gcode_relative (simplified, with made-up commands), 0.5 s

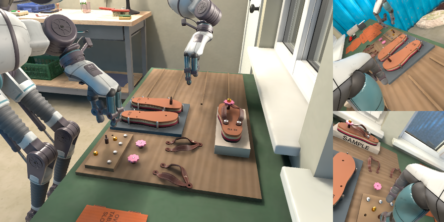R 566 -324 99, 1 0 -100, 96 -29 1, 13, tips 22 35 153, 23 81 155, 9 54 93. L 751 67 102, 1 -1 -100, 13 99 -1, 47, tips 21 -12 154, 21 -104 155, 9 -54 93. Base. Camera 880 -909 464, -21 86 -47, 97 23 0

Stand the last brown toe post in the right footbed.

T1 G91 G1 X-6.2 Y-11.2 Z-23.8 A0.2 B-0.1 C-1.5 S12.6
T2 G91 G1 X0.0 Y0.0 Z0.0 A0.0 B0.0 C0.0 S47.6
